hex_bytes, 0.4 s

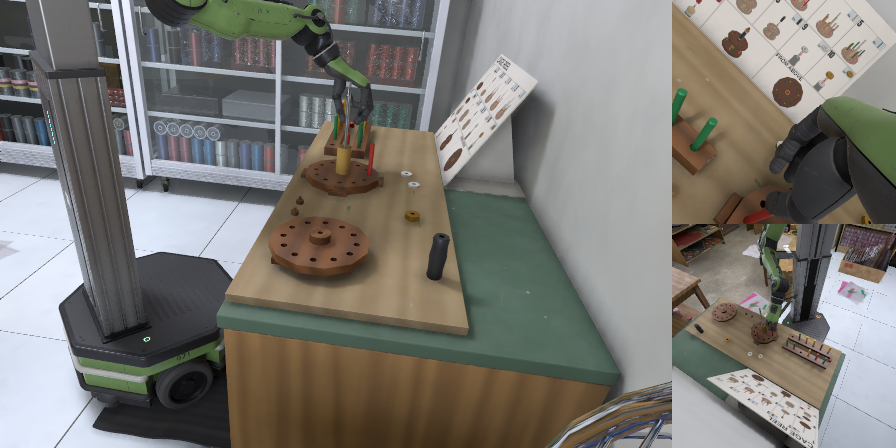R 55 291 1069, 2 100 -8, 100 -2 4, 16, tips 15 31 124, 24 62 126, 6 63 126, -10 40 66. Base. Camera 1169, 3 48 88, 100 -7 0

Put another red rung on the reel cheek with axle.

BD89117098298736E0D35800800800800800800800800800800800800800800800
